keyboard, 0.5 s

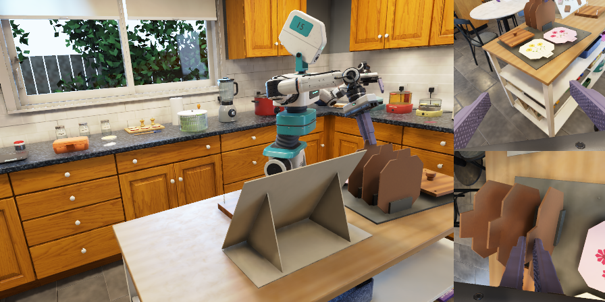R 512 315 1108, 15 90 -41, -32 44 84, 13. L 859 222 1909, -18 50 -85, -97 3 22, 128. Base. Camera 535, -2 28 96, 100 6 0

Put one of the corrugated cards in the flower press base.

R> a2 r34 w6 x13
